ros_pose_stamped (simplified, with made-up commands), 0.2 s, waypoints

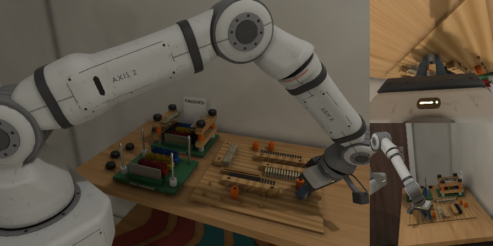R 626 -297 26, 18 46 -87, -94 34 -1, 20. Camera -41 -498 491, 66 65 -38, 69 -72 -2
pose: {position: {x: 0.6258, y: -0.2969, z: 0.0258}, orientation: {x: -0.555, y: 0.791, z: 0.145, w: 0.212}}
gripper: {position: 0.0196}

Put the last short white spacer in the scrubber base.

pose: {position: {x: 0.6232, y: -0.2914, z: 0.0560}, orientation: {x: -0.555, y: 0.791, z: 0.143, w: 0.212}}
gripper: {position: 0.0000}
